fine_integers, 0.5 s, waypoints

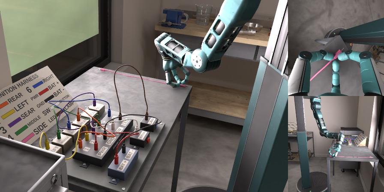R 164 -361 808, -45 26 -85, 5 96 27, 13, tips 0 -15 137, 13 7 136, -13 7 136. Base. Camera 494 888 1397, -11 -88 -46, -99 9 6
16412,-36064,80794,171,-26459,-3750,1317,0,-1519,13677,1270,733,13630,-1282,740,13640,0,0,0

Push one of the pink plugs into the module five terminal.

15932,-35882,80409,182,-26463,-3732,1250,0,-1373,13626,1280,719,13611,-1169,675,13635,5,0,3
